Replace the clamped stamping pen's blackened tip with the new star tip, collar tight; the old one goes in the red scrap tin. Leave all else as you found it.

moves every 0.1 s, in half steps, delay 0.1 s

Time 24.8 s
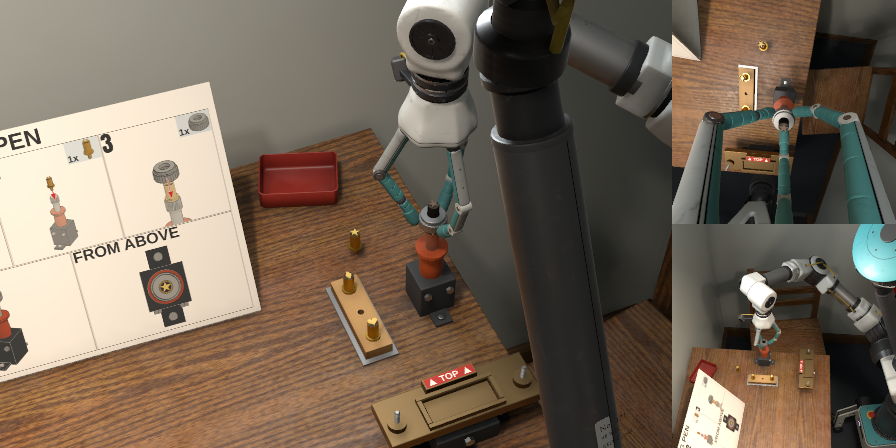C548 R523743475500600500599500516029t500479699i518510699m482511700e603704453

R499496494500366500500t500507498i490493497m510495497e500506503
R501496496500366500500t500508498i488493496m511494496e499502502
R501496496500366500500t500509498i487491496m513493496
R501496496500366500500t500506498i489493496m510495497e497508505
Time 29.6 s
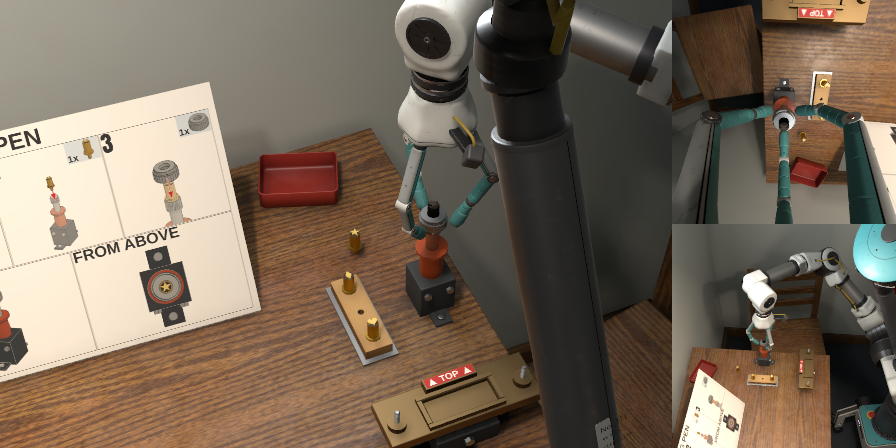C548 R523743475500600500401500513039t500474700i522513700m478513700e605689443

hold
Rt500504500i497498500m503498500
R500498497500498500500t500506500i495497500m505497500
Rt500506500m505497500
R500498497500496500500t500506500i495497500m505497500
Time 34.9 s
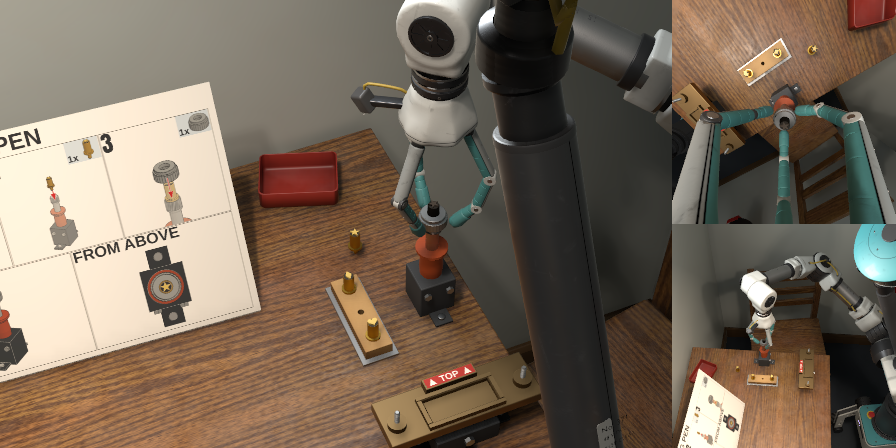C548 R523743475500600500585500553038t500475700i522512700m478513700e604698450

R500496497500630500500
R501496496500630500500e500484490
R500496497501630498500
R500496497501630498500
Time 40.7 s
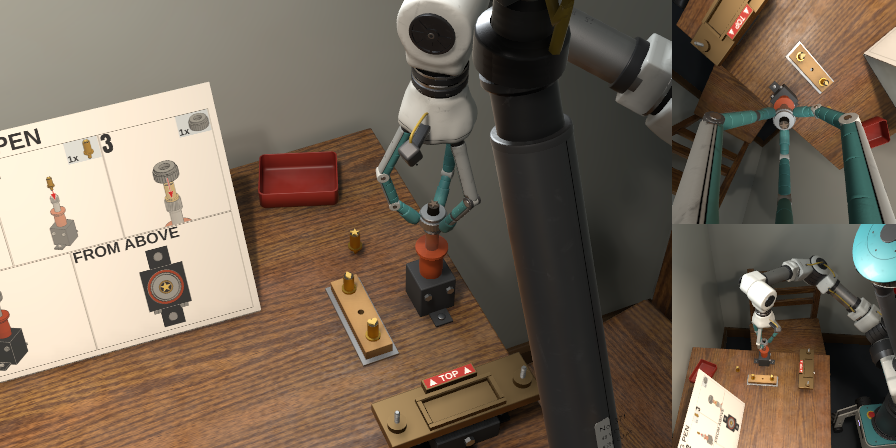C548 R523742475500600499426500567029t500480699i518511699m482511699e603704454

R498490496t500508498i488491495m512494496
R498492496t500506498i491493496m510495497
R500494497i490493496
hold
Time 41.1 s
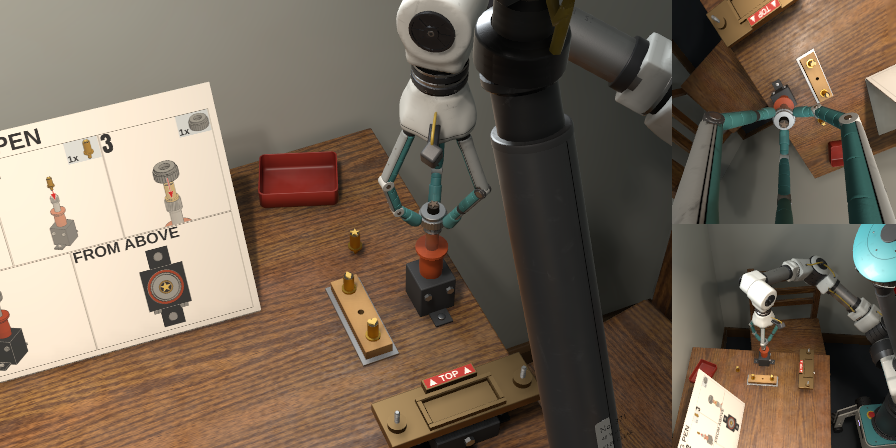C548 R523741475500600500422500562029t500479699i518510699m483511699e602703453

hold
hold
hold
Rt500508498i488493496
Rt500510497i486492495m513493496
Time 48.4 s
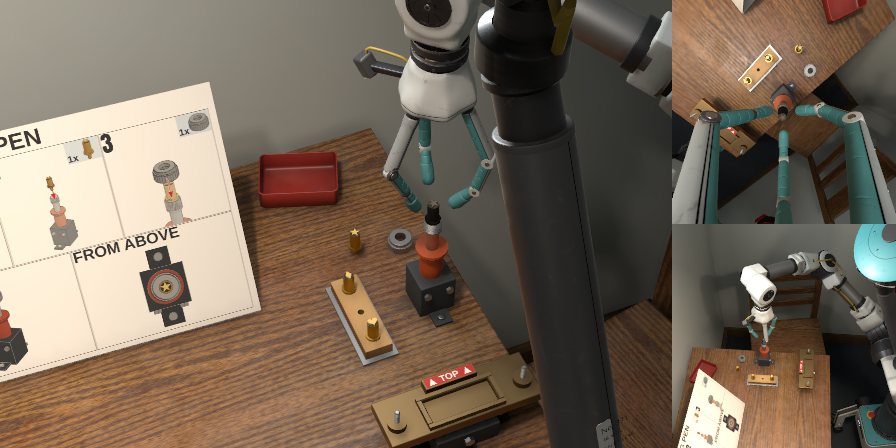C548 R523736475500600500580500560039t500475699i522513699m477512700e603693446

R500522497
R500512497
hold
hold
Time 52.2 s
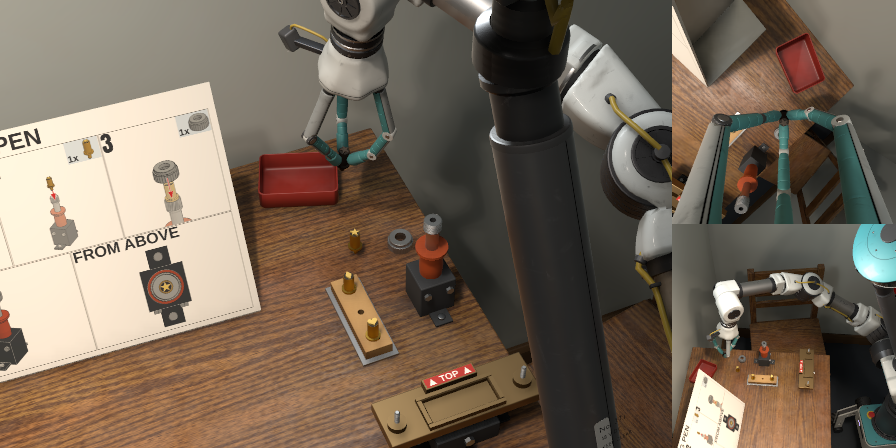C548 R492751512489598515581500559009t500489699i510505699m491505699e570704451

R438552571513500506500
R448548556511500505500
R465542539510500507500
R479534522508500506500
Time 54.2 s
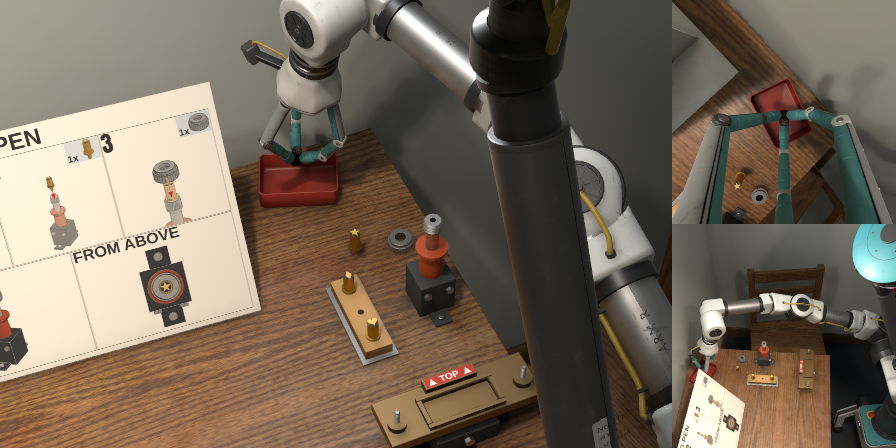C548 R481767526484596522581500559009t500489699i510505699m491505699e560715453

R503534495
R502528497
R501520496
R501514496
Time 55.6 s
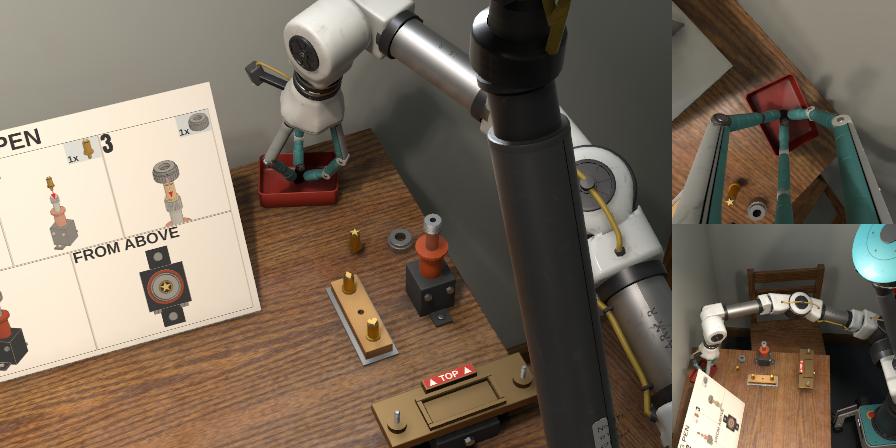C548 R481772526484596522580500560014t500487698i512507699m489507699e563717454

R512444476498500496500t500494500i505503500m495503500
R524444456495500494500t500495500m495503500
R542458429489500492500t500497501m496502500e537460499
R555470411485500490500t500499501e559462503
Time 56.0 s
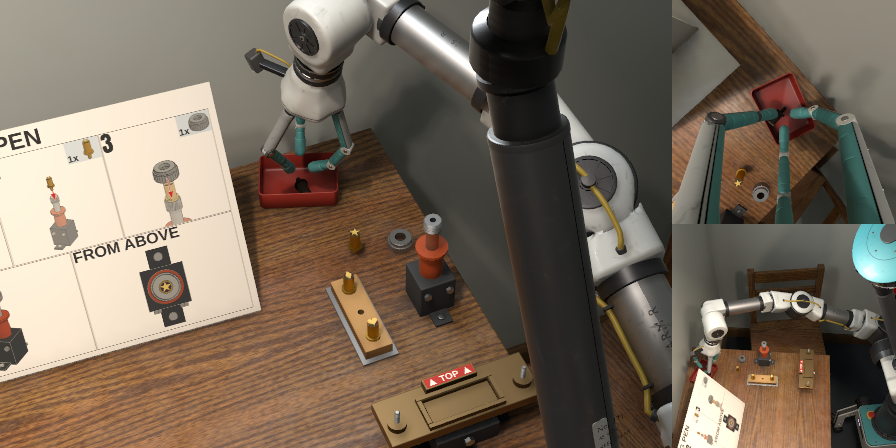C548 R485764520486597519580499560025t500481699i516509699m484510699e566711453

R561482403482500487500e561470504
R558490404480500486500e552480502
R551500416480502486500i501500500e538492505
R543502428482502487500
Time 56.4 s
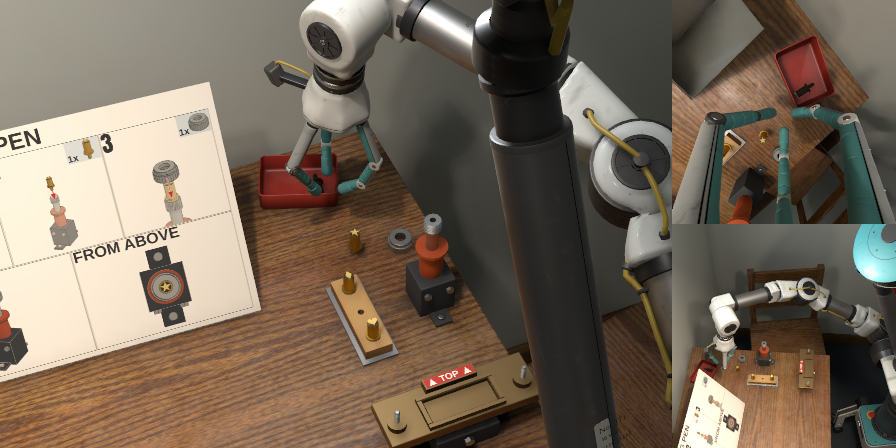C548 R494762505493599510580500560026t500481699i517510699m483510699e577705453

R531508446484500488500
R518516464485500490500
R508514481
hold
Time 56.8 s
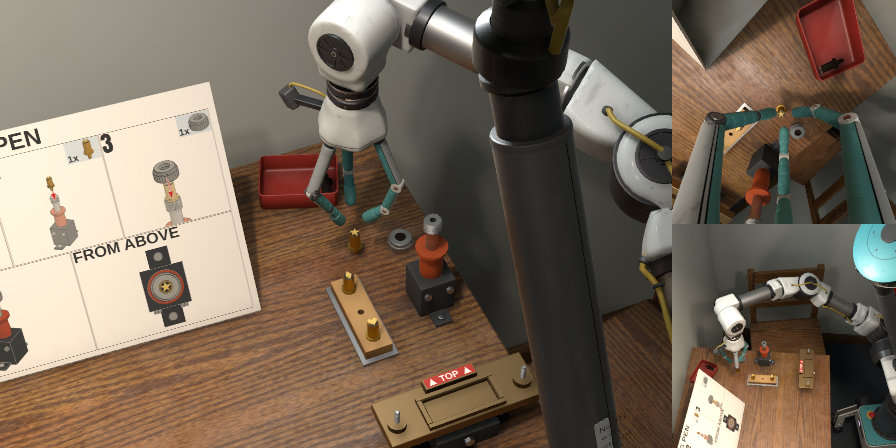C548 R500764496500600500580500560026t500481699i517510699m483510699e579706454

hold
hold
hold
hold
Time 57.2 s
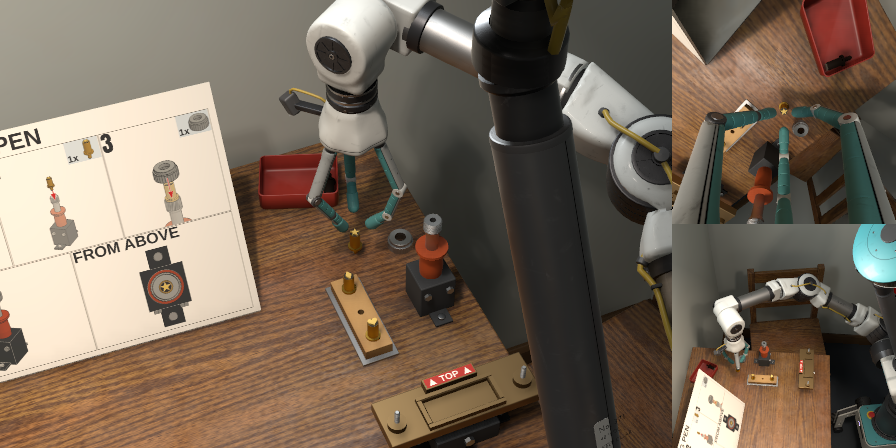C548 R500764495500600500580500559026t500481699i517510699m483510699e579706454

hold
R498498499
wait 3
R500504497
R498514496
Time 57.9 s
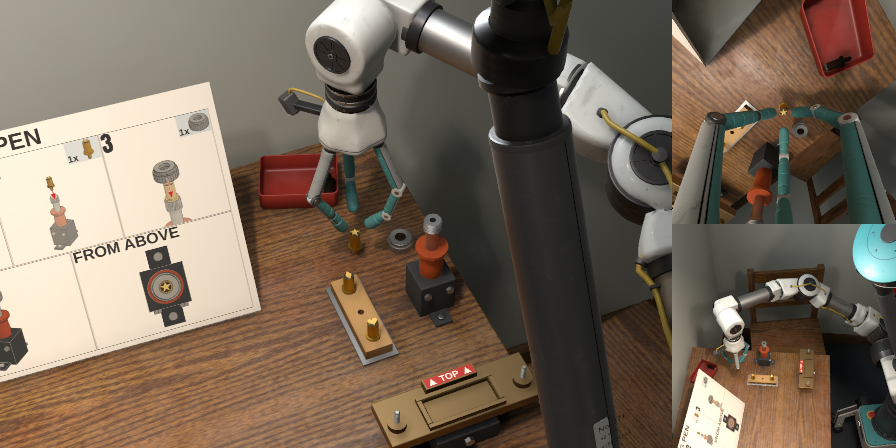C548 R500765496500600500580500559026t500481699i517510699m483510699e579706454

R498530496
R498538496
R498536496
R500528497
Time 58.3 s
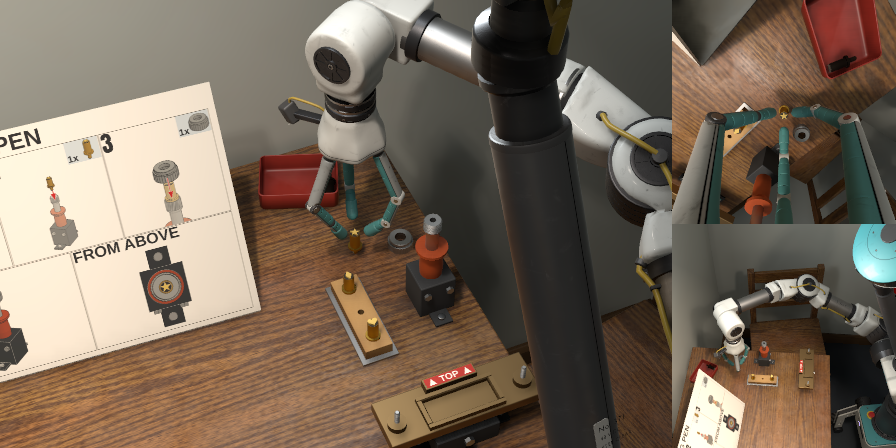C548 R500770495500600500580500559027t500481699i517510699m483510699e579709455

R500518497
R500512497
hold
hold
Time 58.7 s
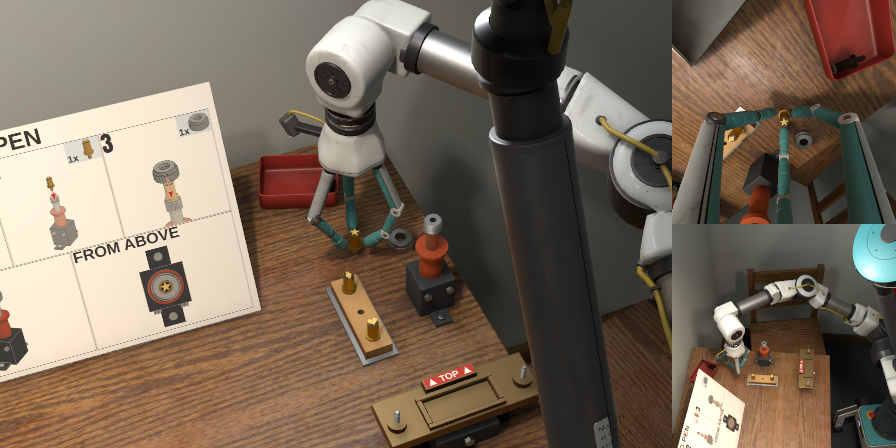C548 R500774496500600500580500559027t500481699i517510699m483510699e580710456

hold
Rt500503500i498499500m502499500
Rt500505500i496498500m504498500
Rt500505500
Rt500505500i496498500m503498500
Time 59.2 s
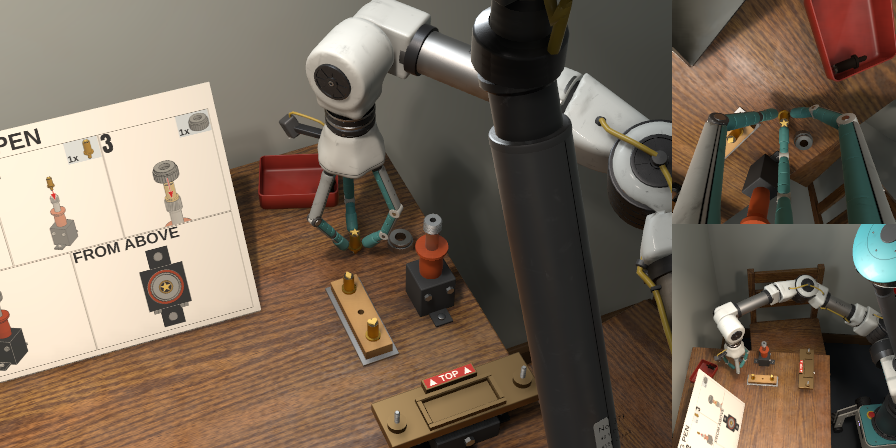C548 R500774496500600500580500559019t500485699i514508699m486508699e580710456

Rt500505500i496498500m503498500
Rt500505500i496498500m503498500
Rt500505500i496498500m504498500
Rt500502499i498499499m502499499
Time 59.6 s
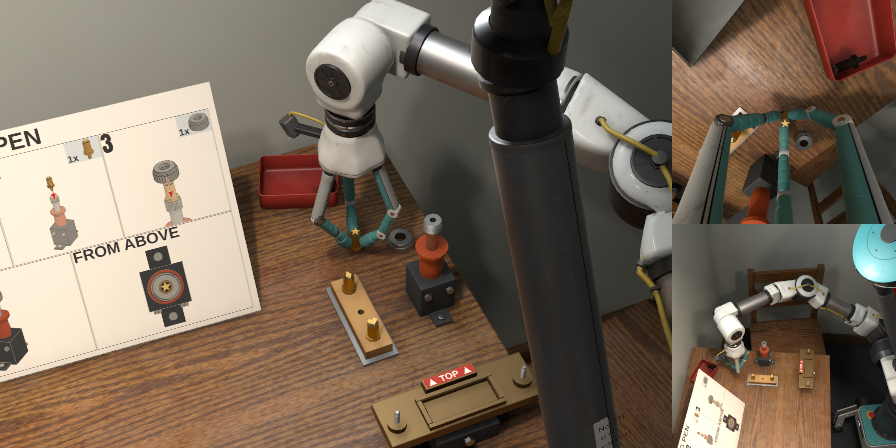C548 R500774496500600500580500559012t500490700i511507700m489507700e580710456

Rt500505498i493496497m507496497
hold
hold
R501488496500494500500
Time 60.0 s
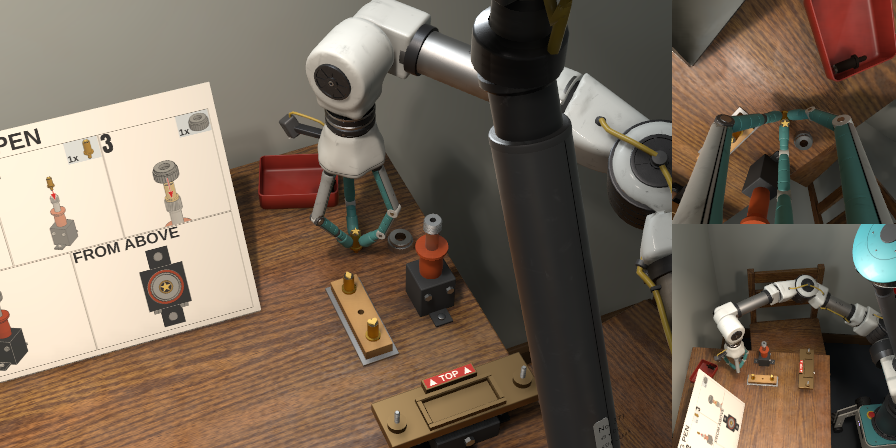C548 R500774496500600500580500559010t500490699i511506699m489506699e580710456

R501478496500486500500
R501464496500478500500
R503454495500472500500
R510440490500470500500
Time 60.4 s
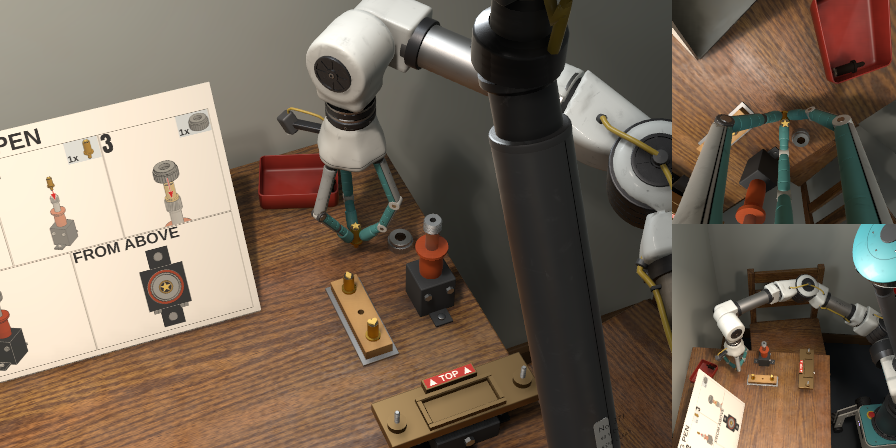C548 R500769495500600500573500568010t500490699i511506699m489506699e580709455

R514426483500470500500
R527412472500468500500e514464483
R538404463500468500500
R552398454500468500500
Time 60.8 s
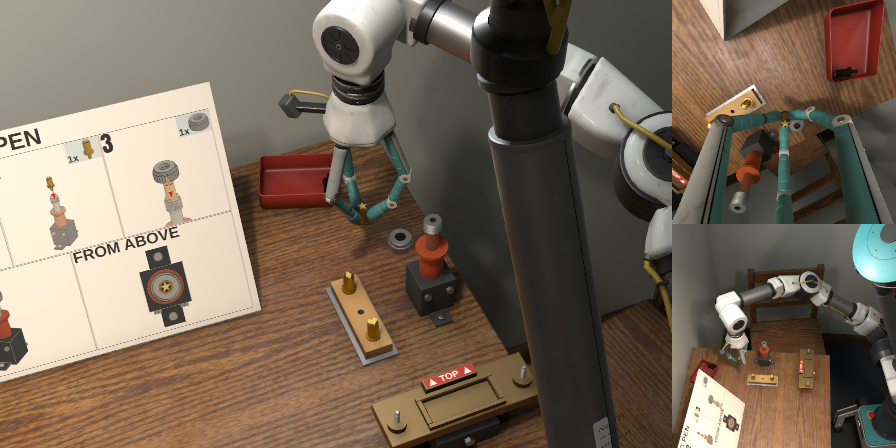C548 R504755492500600500559500581010t500490699i511506699m489506699e583702452

R562396443500468500500
R564402440500468500500
R563408442500468500500
R558424445500470497500
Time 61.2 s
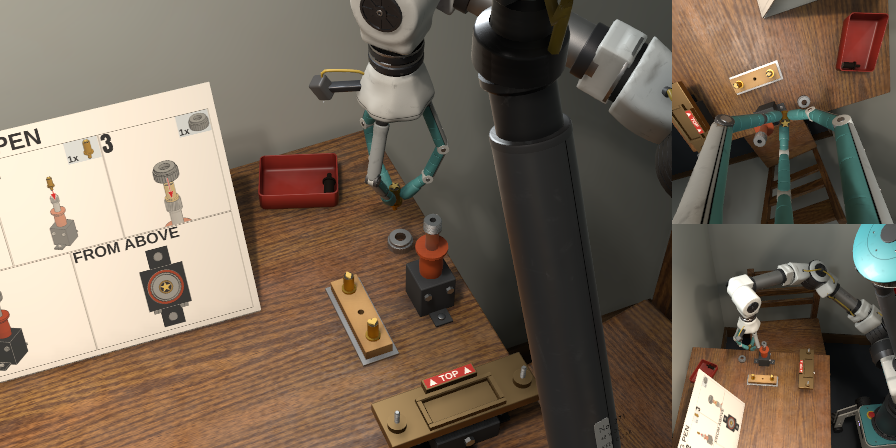C548 R516737481499600500540500592010t500490699i511506699m489506699e593695449

R552444451500470497500
R539476462498474499500
R526504474498478499500
R512520486498486499500
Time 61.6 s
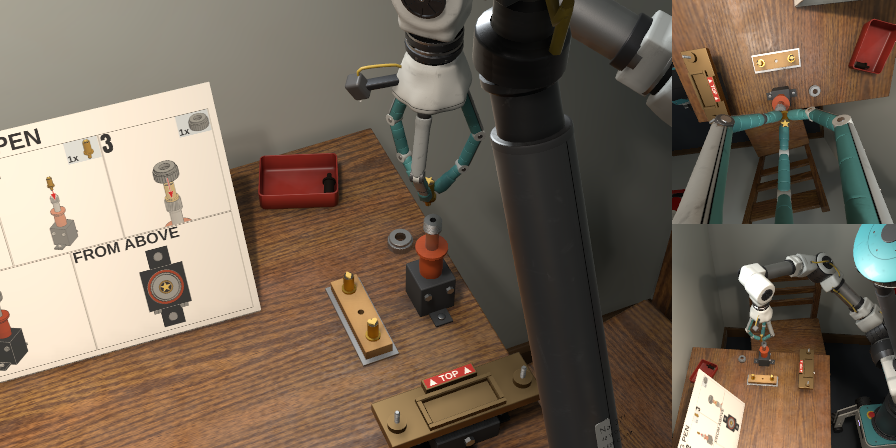C548 R523733475500600500525500597010t500490699i511506699m489506699e601694448

R503522492e511510505
hold
hold
R500500497
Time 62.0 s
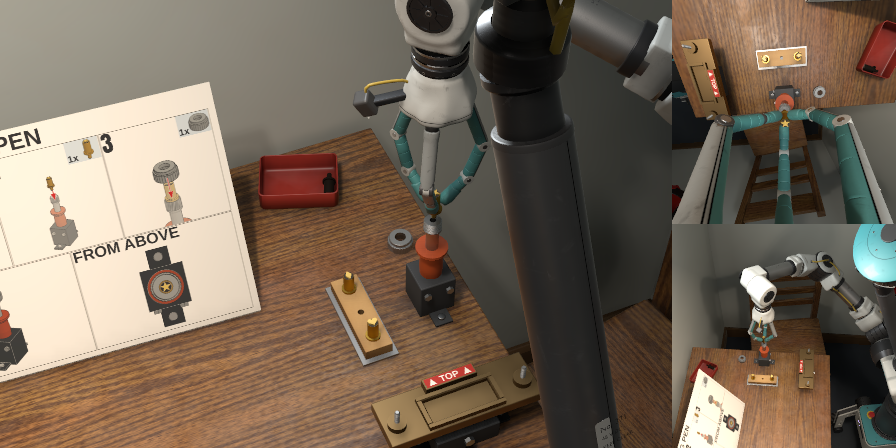C548 R523735475500600499524500597010t500490699i511506699m489506699e602695448

hold
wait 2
R500498497
R498502499
R500504497
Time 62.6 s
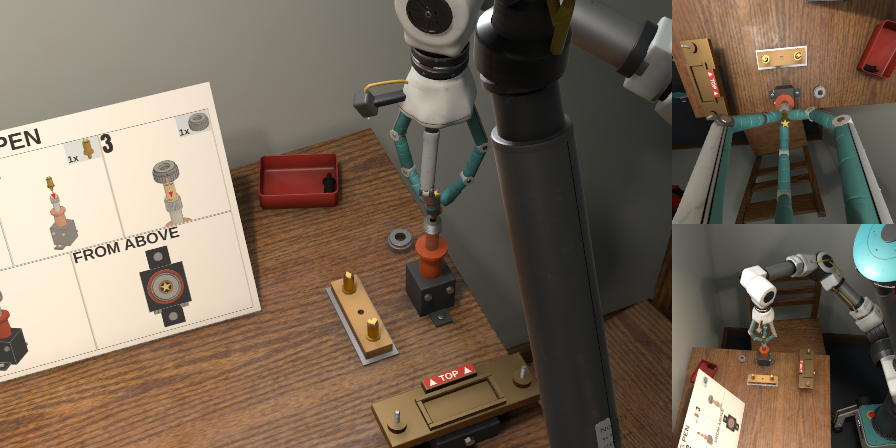C548 R523736475500600499524501597010t500490699i511506699m489506699e602695448

R500506497
R500506497
R500504497
hold
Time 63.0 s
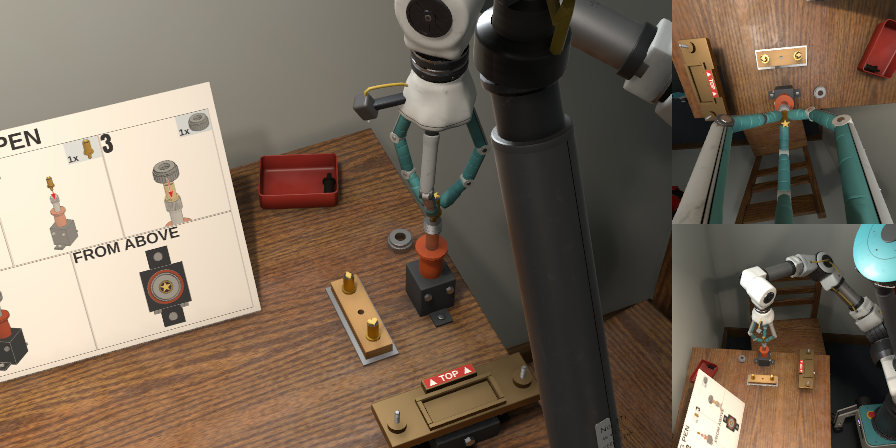C548 R523737475500600499524501597010t500490699i511506699m489506699e603696448

hold
hold
R500502497
R498506496
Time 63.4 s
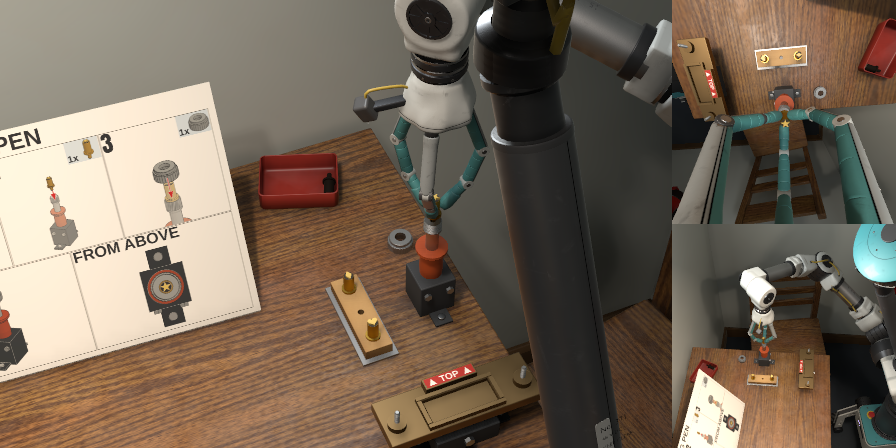C548 R523738475500600499524501597010t500490699i511506699m489506699e603696448

R499508494
R499508494
R501506496502500501500
R500504497
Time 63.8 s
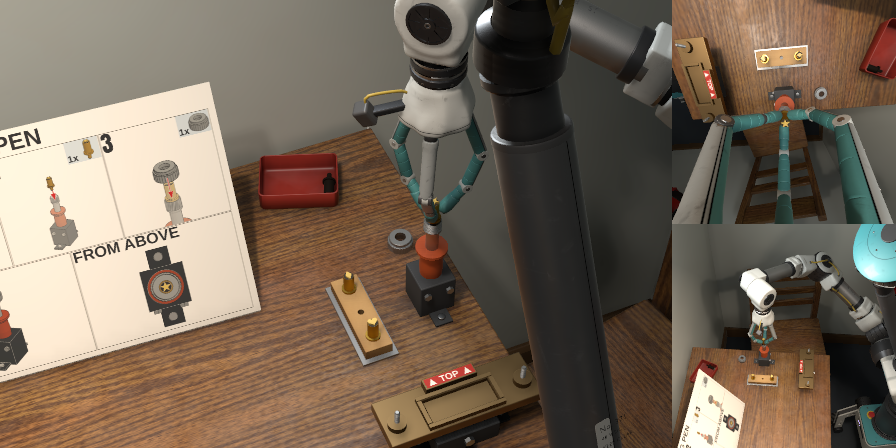C548 R523740475500600499524501597010t500490699i511506699m489506699e603696449

hold
R500500497
hold
hold
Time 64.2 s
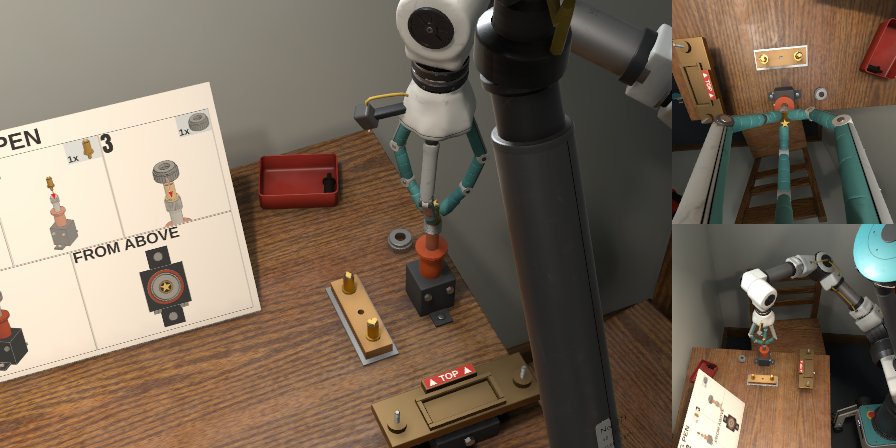C548 R523740475500600500524500597011t500490699i511506699m489506699e604697449

Rt500502499i497498499m503499499
Rt500499500i499500500m500500501
R500500497500498500500i501501500m499500500
R500496497t500499500i501501500m498501500
R500478497t500498500i502501500
R498458499t500497500i502501500m497502500
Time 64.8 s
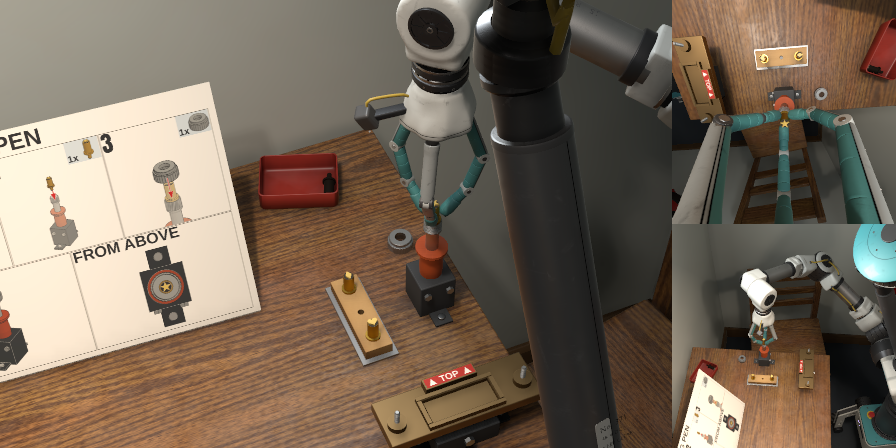C548 R523739475500600500523500597014t500488700i512507699m487507699e604697449

R492444514t500490500i507504500m493504500
R485444536t500486500i512507500m488507500
R474470565t500488500i510506500m491506500
R466504586m495503500
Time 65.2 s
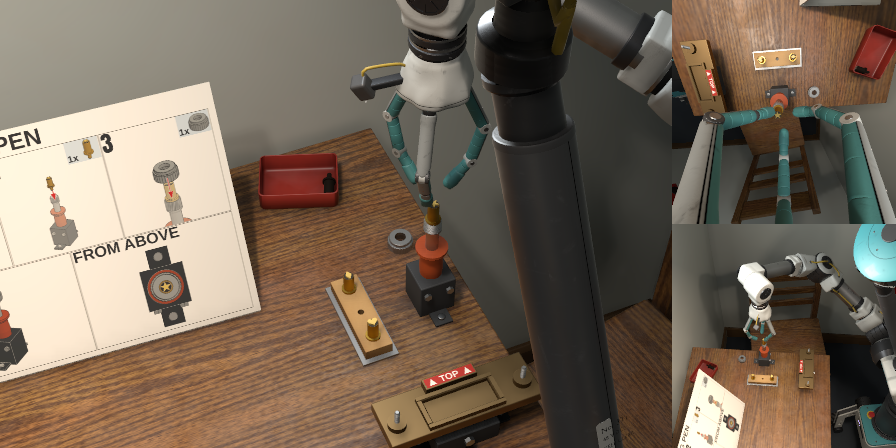C548 R520731483499600499523501597042t500473700i524514699m476514699e596694448

R466542591501502498500i501501500e431524515
R469570583
R477592560
R486606537
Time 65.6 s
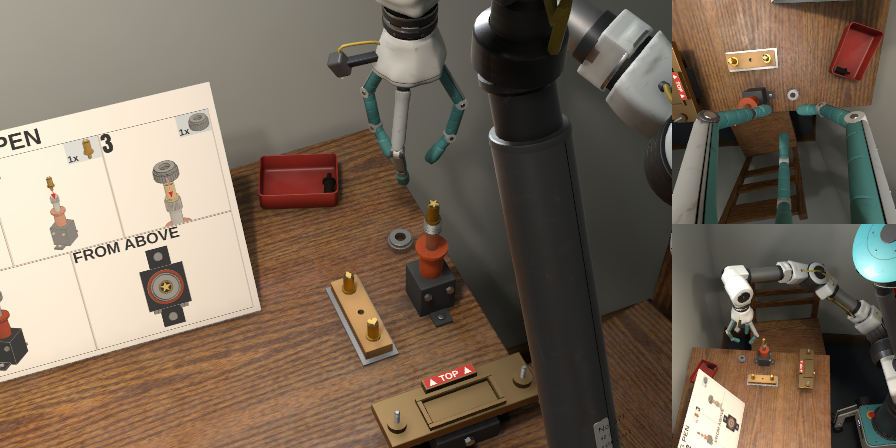C548 R515744497500600499523501597043t500472700i524514699m476514699e587699451

R495612518
R497608505
R498594499
R500582497
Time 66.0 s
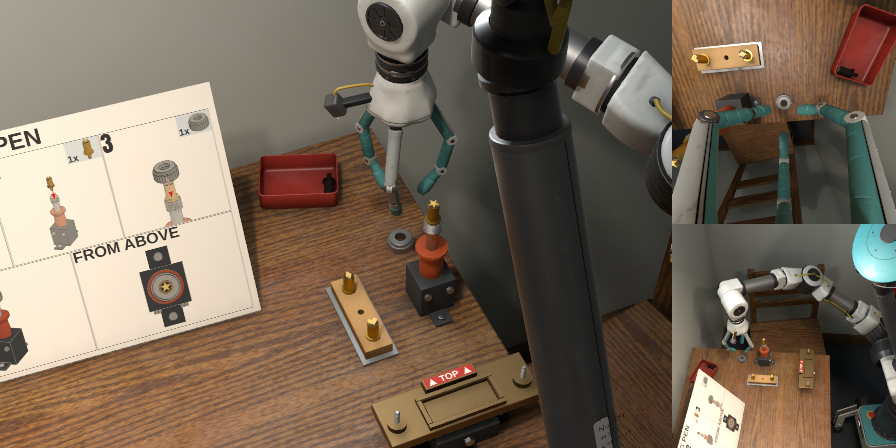C548 R515763499500600500523500597043t500472700i524514699m476514699e591707456

R501562496
R499544494500502500500
R498524496
hold
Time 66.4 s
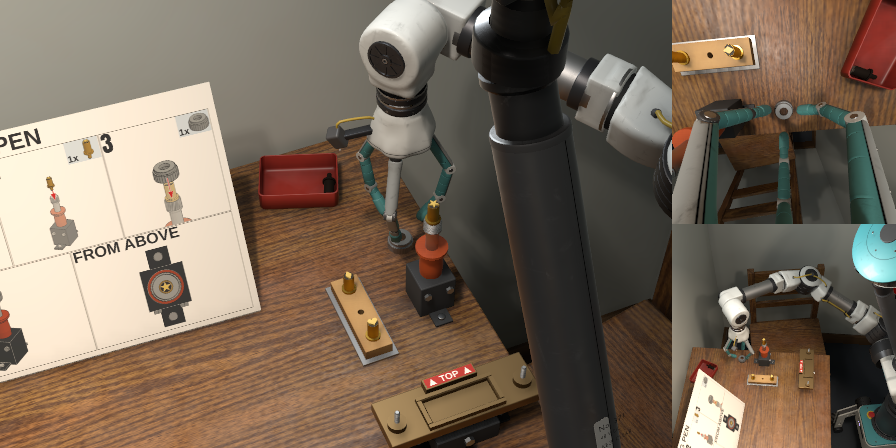C548 R515771498500600500524500597043t500472700i524514699m476514699e593711457

R500500497
hold
hold
R500506497
R501516496e500506503
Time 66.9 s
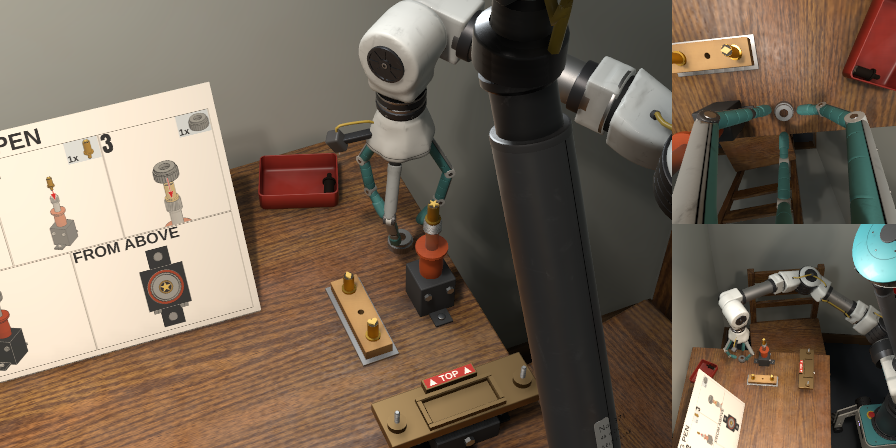C548 R515771498500600500524500597043t500472700i524514699m476514699e593712458

R501526496
R501528496
R501526496
R501522496
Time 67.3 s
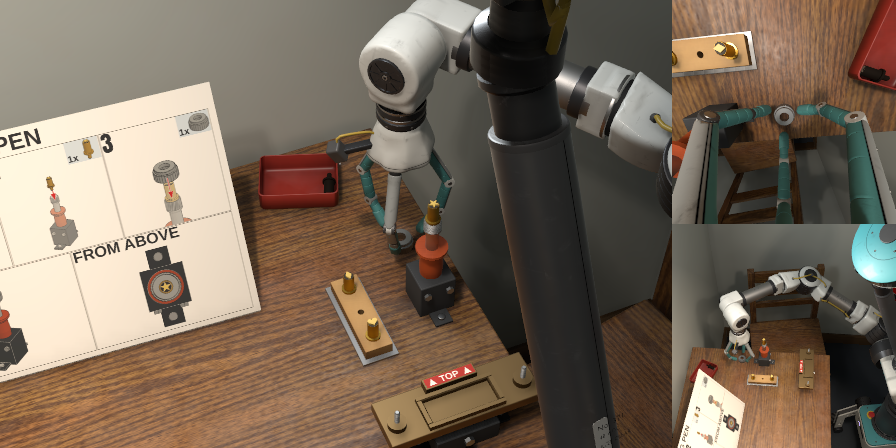C548 R515777498500600500524500597043t500472700i524514699m476514699e594713458

R500516497
R500510497
hold
hold
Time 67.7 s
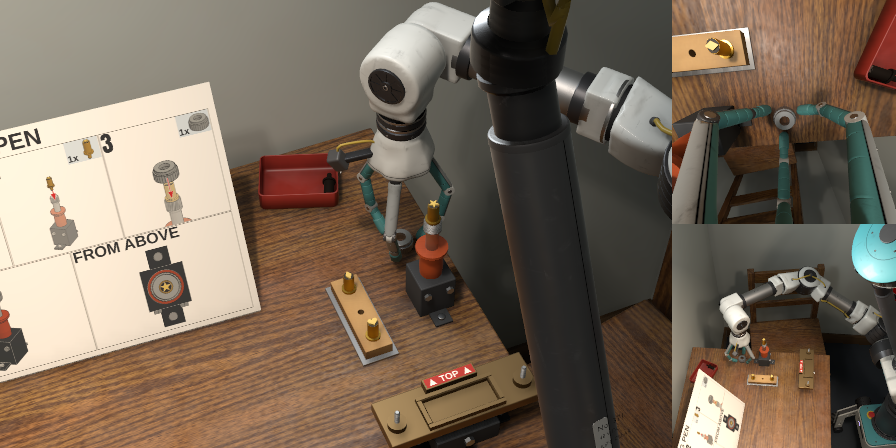C548 R515779498500600500524500597043t500472700i524514699m476514699e595714459

R500498497
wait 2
Rt500505500i496498500m504498500
hold
Rt500505500i496498500m504498500
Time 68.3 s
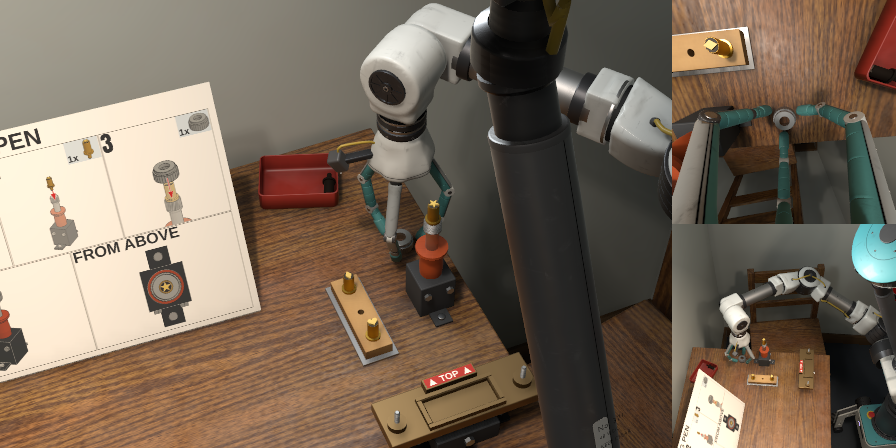C548 R515779498500600500524500597036t500476700i521513699m479512699e595714459

Rt500505500i496498500m504498500
Rt500505500i496498500m504498500
Rt500501500i500499500m504498500
R500498497t500503499i497498499m503498499
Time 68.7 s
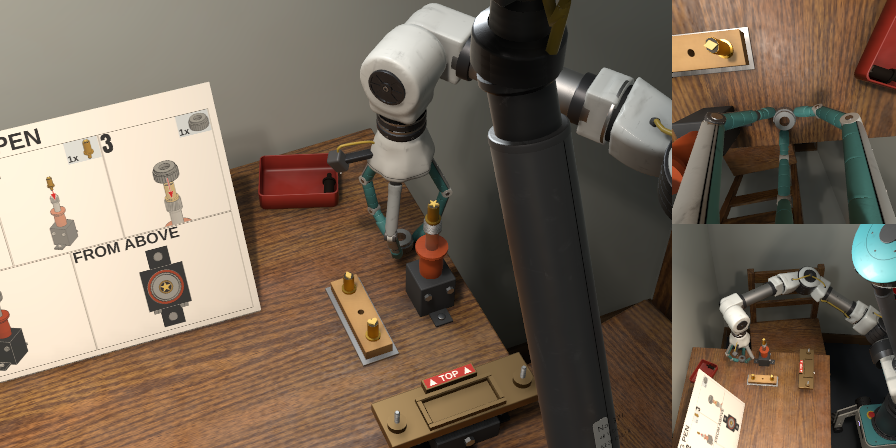C548 R515779498500600500524500597031t500479700i519512700m481511700e595714459

Rt500507497i492494497m508495497
R500492497500494500500t500507498i491495498m506496498
R500482497500486500500t500505498i493496498m505497498
R500466497500476500500t500504499
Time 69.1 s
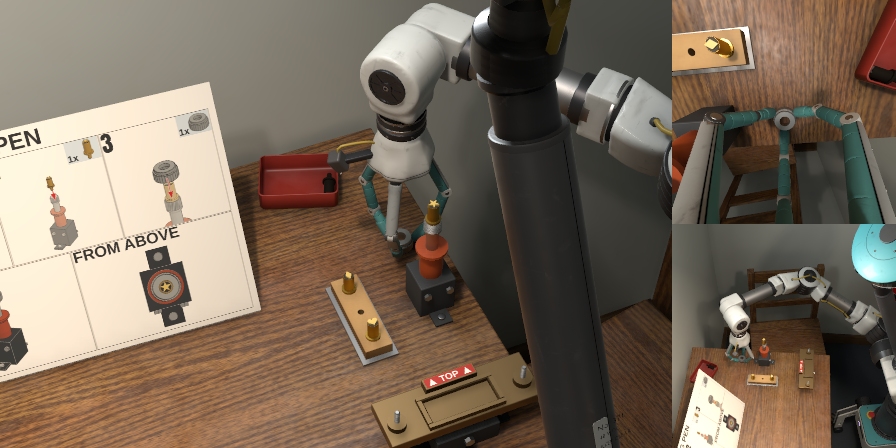C548 R515778498500600500519500598030t500480699i519512699m482511699e595714458

R500448497502466501500i494496498
R500430497500460500500
R500412497500456500500
R499398494500456500500t500506499i493495498m507496498
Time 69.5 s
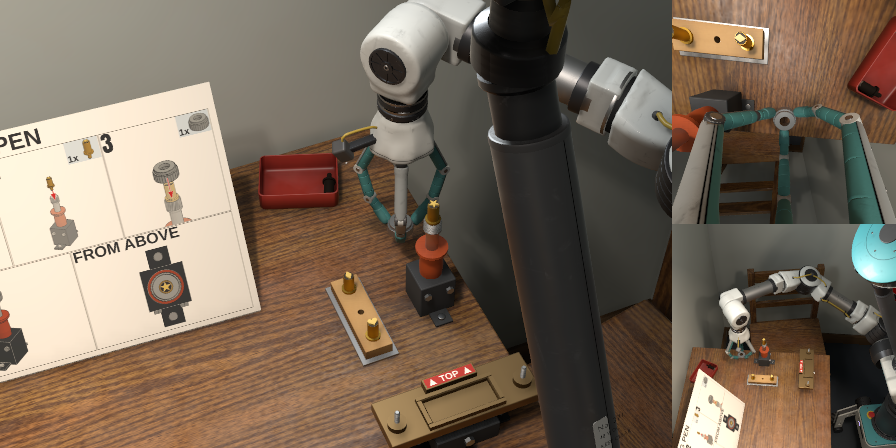C548 R515765498500600500495500600030t500480699i519511699m482511699e593711457

R499386494500456500500i492495498e468460480
R502380490500456500500t500507498i492494497m508495497
R506378477500456500500m508495498
R514388456501456498500
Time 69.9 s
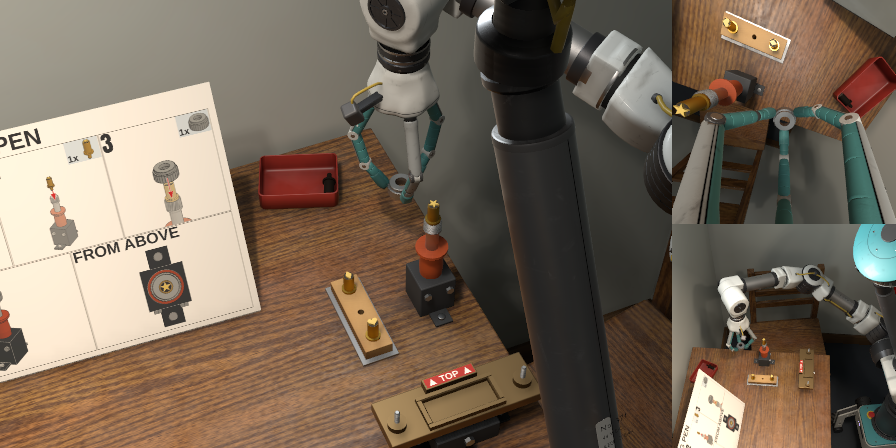C548 R515745496500600499469500595029t500480699i519511699m482511699e589703453

R522402435501456498500
R529414417500456500500
R532424413500456500500
R530448419500456500500
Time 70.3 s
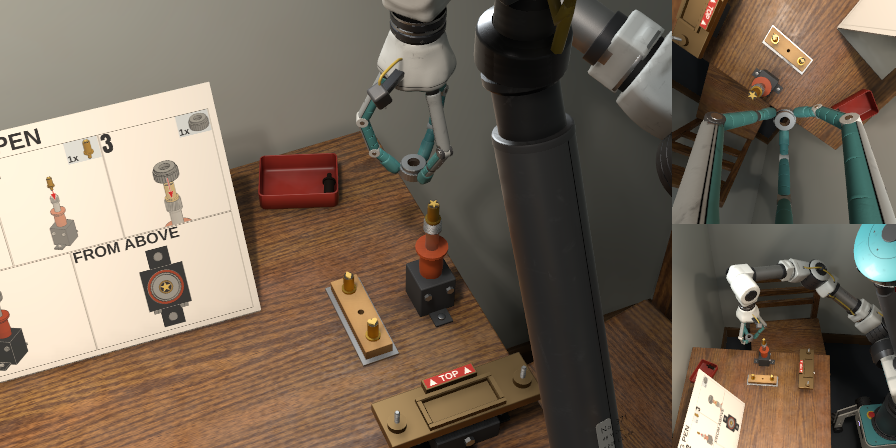C548 R520732485500600500447500585029t500480699i519511699m482511699e593696449

R525478430500456500500e541494494
R517510448498458499500
R508528471498464499500
R502532487498476499500
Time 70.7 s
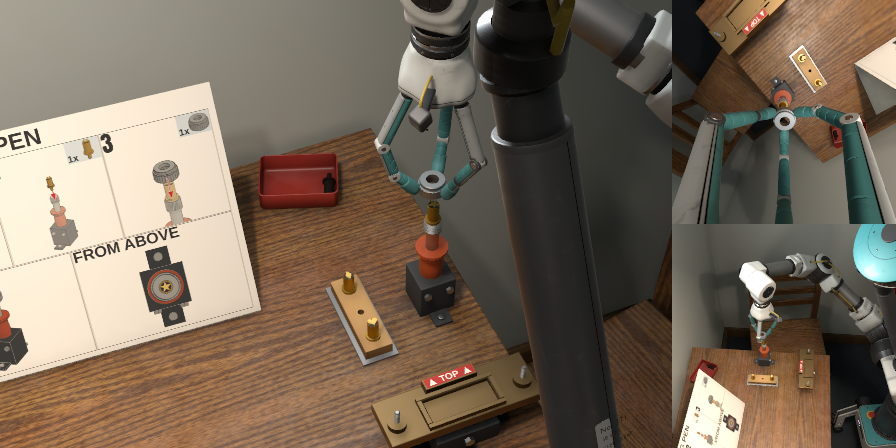C548 R523731475500600500427500569029t500480699i519511699m482511699e600696449

R499528494500488500500
R500520497
R500512497500498500500
R500506497
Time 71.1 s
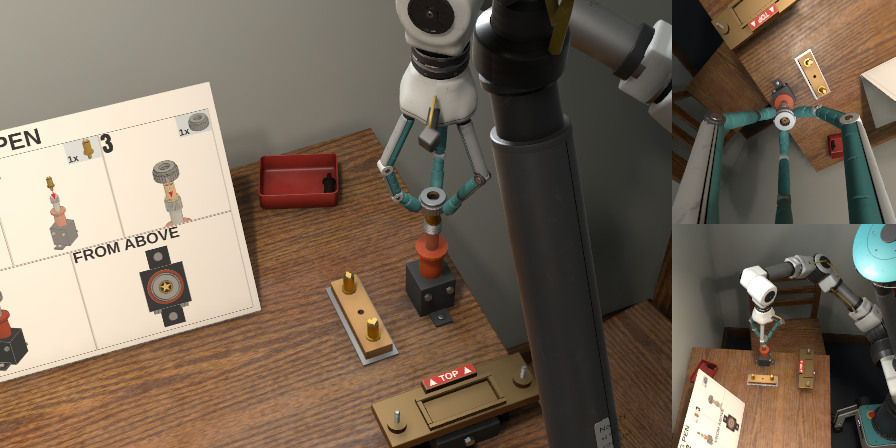C548 R523736475500600500424500565029t500480699i519511699m482511699e602698450

hold
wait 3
R501498496
R501502496
R501504496
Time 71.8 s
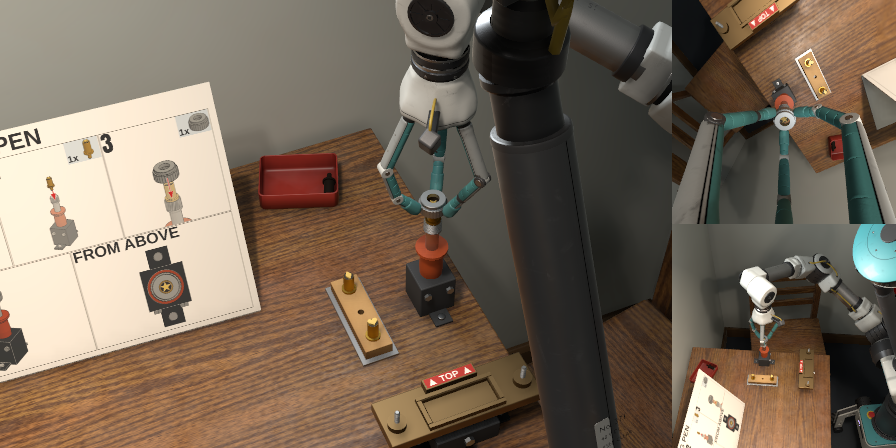C548 R523737475500600500424500564029t500480699i519511699m482511699e602699450

R500506497
R500506497
R500504497t500506499i491495497m509496497
hold
